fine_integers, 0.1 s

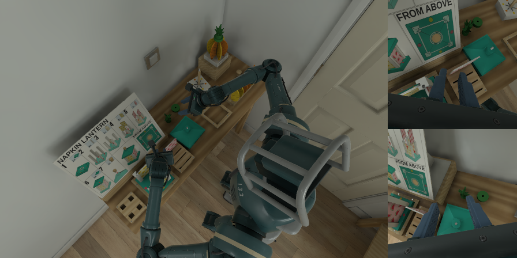R 480 -212 256, 65 18 -74, 27 -96 0, 50. L 481 5 196, 35 -49 -80, -82 -57 0, 22. Base. Camera 205 239 1247, 17 -35 -92, -90 -44 1
47958,-21166,25578,-28152,-3913,-10886,5037,48093,481,19635,24176,-12670,8132,2218,0,0,0

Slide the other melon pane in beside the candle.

47963,-21166,25573,-28150,-3915,-10884,5037,48262,-770,19317,22646,-14418,7694,2218,-13,4,1
